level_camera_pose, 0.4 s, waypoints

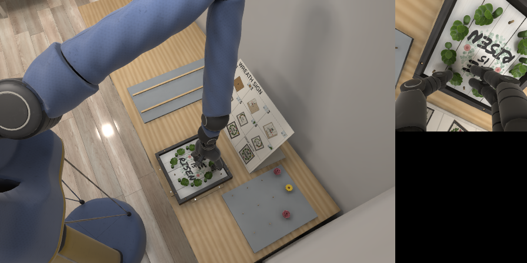R 26 1129 490, 0 100 0, -81 0 58, 34, tips 0 -29 176, 15 28 178, -15 28 178. Base. Camera 1187, -1 87 50, 100 2 0
R506782373500600500419500558034t500500500i500500500m500500500 B500500500

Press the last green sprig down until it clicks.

R506785372500600500419500558035
